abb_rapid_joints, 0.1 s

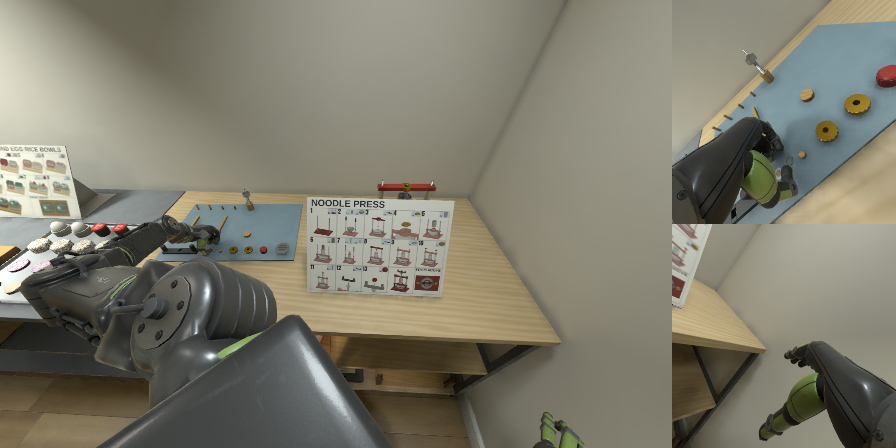R joints 26 47 -90 129 -47 -86 96, 366 -134 72, 58 0 -81, 81 -1 58, 96, tips 15 -12 123, 21 106 124, 4 106 125, -13 107 122, -28 104 102. L joints 117 130 -129 60 104 -33 -34, 62 780 14, -1 0 -100, -73 -68 1, 12, tips 18 -28 106, 18 -67 108, 6 -43 74, -10 -40 66, -21 -39 60. Torso joints 450. Base. Head 51 43. Camera 71 67 645, 46 57 -68, 78 -63 0
T_ROB_R: MoveAbsJ [26.4,46.7,-90.1,129.4,-46.6,-85.6,96.1], vmax, fine, tool0;
T_ROB_R: g_MoveTo 96.0;
T_ROB_R: Set_thumb [14.9,-12.1,123.0];
T_ROB_R: Set_index [21.1,105.7,124.2];
T_ROB_R: Set_middle [3.9,106.4,125.3];
T_ROB_R: Set_ring [-12.5,106.7,121.6];
T_ROB_R: Set_little [-28.1,104.4,102.2];
T_ROB_L: MoveAbsJ [116.8,130.2,-129.0,60.1,104.5,-33.2,-34.1], vmax, fine, tool0;
T_ROB_L: g_MoveTo 12.3;
T_ROB_L: Set_thumb [17.6,-27.6,106.4];
T_ROB_L: Set_index [17.6,-66.6,107.8];
T_ROB_L: Set_middle [6.3,-43.2,73.9];
T_ROB_L: Set_ring [-9.7,-40.1,66.1];
T_ROB_L: Set_little [-20.9,-38.9,59.7];
Set_torso [450.2];
Set_base [0.0,0.0,0.0];
Set_head [51.3,42.5];

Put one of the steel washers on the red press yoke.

T_ROB_R: Set_thumb [14.9,-12.0,123.1];
T_ROB_R: Set_index [21.1,105.6,124.3];
T_ROB_R: Set_ring [-12.6,106.7,121.6];
T_ROB_L: MoveAbsJ [118.9,130.3,-130.5,58.7,104.3,-32.5,-34.8], vmax, fine, tool0;
T_ROB_L: g_MoveTo 12.8;
T_ROB_L: Set_thumb [17.5,-27.5,107.0];
T_ROB_L: Set_index [17.5,-66.7,107.8];
T_ROB_L: Set_middle [6.3,-43.6,73.9];
T_ROB_L: Set_ring [-9.8,-40.2,65.9];
T_ROB_L: Set_little [-20.7,-38.8,59.7];
Set_base [-0.1,-0.2,0.0];
Set_head [51.1,42.4];
